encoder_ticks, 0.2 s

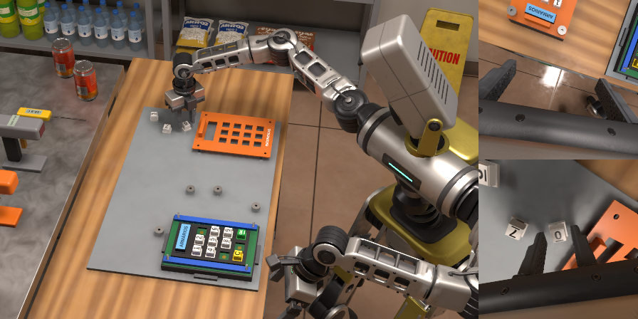R joints 62 99 -81 66 -78 75 62, 252 -688 42, 0 1 -100, -100 9 0, 34. L joints 108 30 -94 88 -83 72 -160, 540 64 234, 33 -27 -90, -64 -77 0, 110. Torso joints 413. Base. Camera 1146 654 1472, -45 -55 -70, -79 61 3
2753,3169,1131,2802,1156,2903,2749,34,3277,2392,981,3054,1103,2863,226,110,413,0,0,2048

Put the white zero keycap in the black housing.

2745,3166,1119,2803,1164,2882,2749,34,3277,2392,981,3054,1103,2863,226,110,413,0,0,2048
